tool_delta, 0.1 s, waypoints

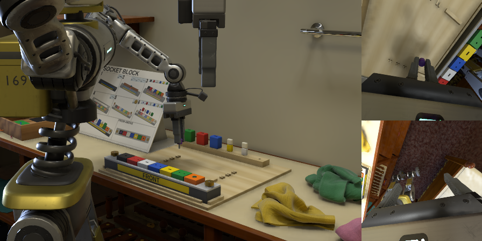R 41 132 835, 0 100 0, 0 0 -100, 110. L -5 471 1632, 6 99 -13, -43 -9 -90, 16. Base. Camera 1361, 0 24 97, 100 0 0

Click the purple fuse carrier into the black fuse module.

R500500500 L420554493494498520484 B500500500
